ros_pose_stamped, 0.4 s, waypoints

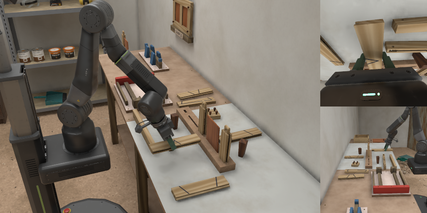R 417 -226 86, 39 1 -92, -2 100 0, 49. Base. Camera 41 -1206 864, 28 82 -50, 95 -32 -1
pose: {position: {x: 0.4172, y: -0.2262, z: 0.0855}, orientation: {x: -0.012, y: 0.980, z: 0.002, w: 0.201}}
gripper: {position: 0.0495}
base: {forward: 0.0000, left: 0.0000, turn_left: 0.000}

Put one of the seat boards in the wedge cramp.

pose: {position: {x: 0.4204, y: -0.1399, z: 0.1224}, orientation: {x: -0.013, y: 0.979, z: 0.002, w: 0.202}}
gripper: {position: 0.0390}
base: {forward: -0.0002, left: -0.0001, turn_left: 0.000}
